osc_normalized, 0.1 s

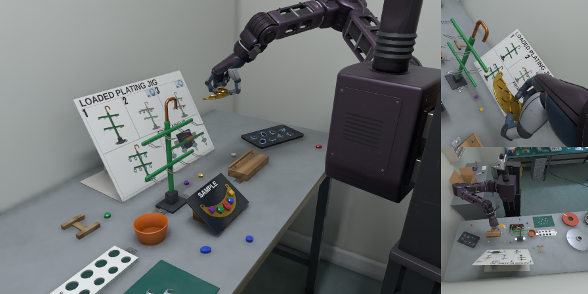R 474 -9 263, 0 0 -100, 85 52 0, 19, tips 14 17 90, 14 61 92, 5 37 56, -9 35 50, -18 34 45. Base. Camera -191 682 548, 63 -65 -42, -71 -70 0

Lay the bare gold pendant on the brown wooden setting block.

[-0.002, -0.001, 0.001, 0.000, 0.000, 0.000, 0.89, 0.000, 0.000, 0.000, 0.000, 0.000, 0.000, 0.000, 0.000, 0.000, 0.000, 0.000, 0.000, 0.000, 0.000, 0.000, -0.062, 0.000, -0.036]
